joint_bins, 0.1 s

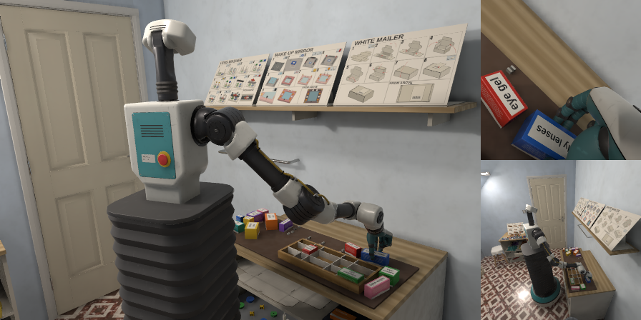R joints 7 41 61 46 -38 -7, 419 -585 46, 0 0 -100, 97 -25 0, 40, tips 15 17 125, 24 71 126, 6 71 126, -10 40 66, -22 39 59. Torso joints 460. Base. Camera -876 -660 699, 88 43 -21, 42 -90 -6

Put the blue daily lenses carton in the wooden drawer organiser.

121 133 141 126 124 139 63 128 130 128 128 128 128 128 128 128 128 128 127 129 128 126 128 128 128 128
